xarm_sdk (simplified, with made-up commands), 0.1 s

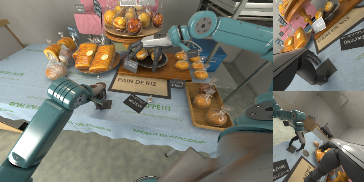R 519 -270 176, 26 26 -93, 66 65 37, 96, tips 15 -12 123, 21 106 124, 4 106 125. L 560 -73 15, 1 -1 -100, -82 57 -1, 48, tips 15 -15 125, 21 -78 125, 4 -79 125. Camera 237 -45 417, 53 -38 -76, -58 -82 0
right.set_servo_cartesian([518.9, -270.3, 175.6, 158.2, 0.1, 134.8])
right.set_gripper_position(850)
right.move_thumb(15.0, -12.0, 123.1)
right.move_index(21.2, 105.7, 124.2)
right.move_middle(4.0, 106.3, 125.3)
left.set_servo_cartesian([560.4, -72.8, 15.1, -179.2, 0.0, -124.9])
left.set_gripper_position(426)
left.move_thumb(14.6, -15.5, 124.7)
left.move_index(20.8, -78.5, 125.2)
left.move_middle(4.3, -78.7, 125.5)

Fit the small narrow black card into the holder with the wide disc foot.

right.set_servo_cartesian([519.4, -270.4, 175.3, 158.2, 0.0, 134.8])
right.move_index(21.2, 105.6, 124.3)
left.set_servo_cartesian([560.7, -71.8, 9.0, -179.1, 0.1, -124.9])
left.set_gripper_position(389)
left.move_thumb(15.6, -18.5, 124.8)
left.move_index(20.8, -75.5, 125.2)
left.move_middle(4.3, -75.7, 125.5)
